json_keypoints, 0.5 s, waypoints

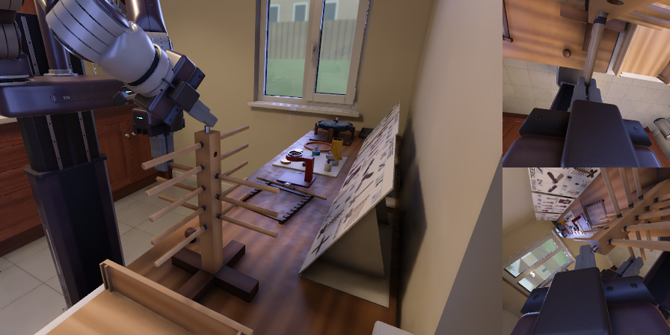R 595 -77 370, 4 81 -59, -28 -56 -78, 0. L 472 -80 256, 0 0 -100, 6 -100 -1, 9. Base. Camera 921 -453 469, -49 79 -37, 85 53 2
{"right": {"points": [590.9, -173.9, 440.5, 598.2, -71.6, 377.3, 592.6, -82.8, 361.7]}, "left": {"points": [472.3, -80.2, 376.0, 472.6, -94.0, 255.9, 470.9, -65.3, 256.1]}, "base": [0.0, 0.0, 0.000]}

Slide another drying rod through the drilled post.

{"right": {"points": [590.7, -172.5, 435.5, 597.4, -70.8, 371.3, 591.6, -82.4, 355.7]}, "left": {"points": [473.2, -79.8, 375.3, 474.3, -101.0, 255.2, 471.3, -57.5, 255.4]}, "base": [0.0, -0.1, 0.000]}
